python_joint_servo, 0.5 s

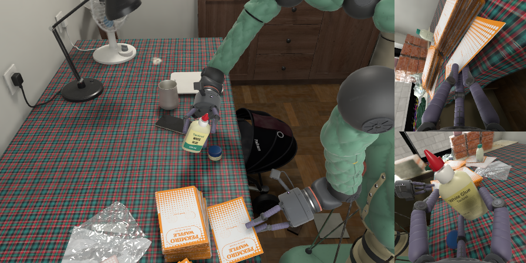R joints 27 61 8 75 59 71 12, 598 -152 118, 18 95 -24, 94 -10 33, 81. L joints -8 48 57 94 25 -90 138, 477 92 25, 90 18 -40, -3 -89 -46, 9. Torso joints 237. Camera 608 555 722, 0 -77 -64, -100 1 -1
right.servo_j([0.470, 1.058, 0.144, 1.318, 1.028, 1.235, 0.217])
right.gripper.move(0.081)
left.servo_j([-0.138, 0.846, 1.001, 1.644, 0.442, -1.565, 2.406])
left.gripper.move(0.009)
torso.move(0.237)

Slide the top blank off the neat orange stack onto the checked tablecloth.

right.servo_j([0.470, 1.058, 0.144, 1.317, 1.029, 1.236, 0.217])
right.gripper.move(0.075)
left.servo_j([-0.130, 0.851, 1.003, 1.637, 0.432, -1.569, 2.409])
left.gripper.move(0.024)
